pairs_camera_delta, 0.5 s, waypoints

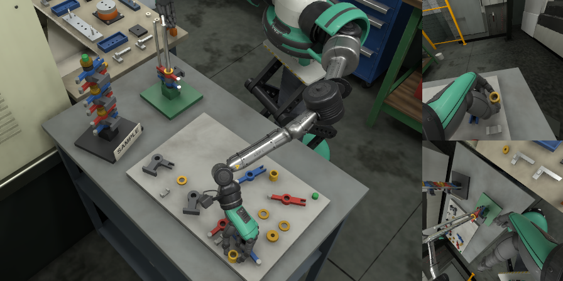R -133 -449 1444, 51 76 -41, -41 63 65, 96, tips 15 -12 123, 21 106 124, 4 106 125, -13 107 122, -28 104 102. L 60 303 1096, -25 87 44, -83 -42 36, 11, tips 15 -28 124, 15 -65 125, 7 -44 69, -9 -40 61, -21 -39 55. Base. Camera 1079, -1 -63 -77

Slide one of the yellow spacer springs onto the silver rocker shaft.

R: thumb thumb_x=+0 thumb_y=+0 thumb_z=+0 ring ring_x=+0 ring_y=+0 ring_z=+0 little little_x=+0 little_y=+0 little_z=+0 | L: position x=-2 y=-25 z=-21 rotation rx=+0.0 ry=+0.6 rz=+1.5 grip=-11 thumb thumb_x=+1 thumb_y=-11 thumb_z=-3 index index_x=+2 index_y=+11 index_z=-3 middle middle_x=+0 middle_y=+0 middle_z=-5 ring ring_x=-1 ring_y=-2 ring_z=-4 little little_x=+0 little_y=-1 little_z=-3 | base forward=+0 left=+0 turn_left=+0.0
